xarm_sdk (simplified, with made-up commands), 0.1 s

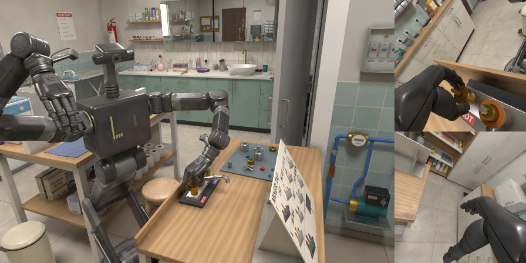R 369 -343 464, 0 0 -100, 100 0 0, 96, tips 15 -12 123, 21 106 124, 4 106 125, -13 107 122, -28 104 102. L 425 74 75, -3 -5 -100, 29 96 -6, 33, tips 15 -23 124, 23 -72 125, 6 -71 125, -10 -43 56, -22 -42 51. Base. Camera 1116 -592 703, -65 66 -37, 72 69 -4
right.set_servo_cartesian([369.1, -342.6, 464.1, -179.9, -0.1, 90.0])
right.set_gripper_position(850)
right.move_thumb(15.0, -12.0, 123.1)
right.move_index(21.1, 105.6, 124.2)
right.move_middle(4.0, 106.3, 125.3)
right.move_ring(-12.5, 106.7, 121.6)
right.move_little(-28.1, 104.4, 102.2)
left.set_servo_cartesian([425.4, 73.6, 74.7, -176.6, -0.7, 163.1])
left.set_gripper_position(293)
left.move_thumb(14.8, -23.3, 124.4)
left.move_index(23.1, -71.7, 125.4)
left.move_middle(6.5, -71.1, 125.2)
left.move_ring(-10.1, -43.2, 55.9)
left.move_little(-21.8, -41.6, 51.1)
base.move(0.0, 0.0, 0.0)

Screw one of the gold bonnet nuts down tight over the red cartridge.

right.set_servo_cartesian([369.2, -343.1, 464.0, -179.9, -0.1, 90.0])
left.set_servo_cartesian([426.1, 73.8, 73.8, -176.6, -0.8, 132.6])
left.set_gripper_position(159)
left.move_thumb(16.8, -44.2, 119.2)
left.move_index(21.7, -59.4, 122.4)
left.move_middle(6.5, -61.0, 122.1)
left.move_ring(-10.2, -43.5, 55.7)
left.move_little(-21.4, -41.6, 51.1)
base.move(-0.1, 0.1, 0.0)
